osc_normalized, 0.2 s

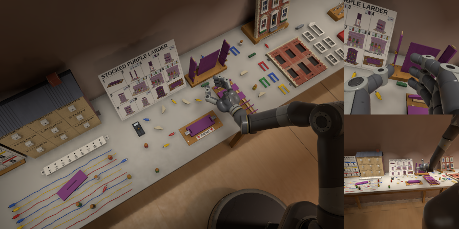R 685 -411 185, 85 -46 -26, -42 -89 21, 30, tips 0 -28 176, 30 26 178, 0 26 178, -30 26 178. Base. Camera 524 227 1300, 20 -33 -92, -84 -54 0

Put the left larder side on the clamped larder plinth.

[0.178, -0.057, -0.167, 0.142, -0.157, -0.078, 0.60, 0.000, 0.000, 0.000, 0.000, 0.000, 0.000, 0.000, 0.000, 0.000, 0.000, 0.000, 0.000, 0.000, 0.000, 0.000]
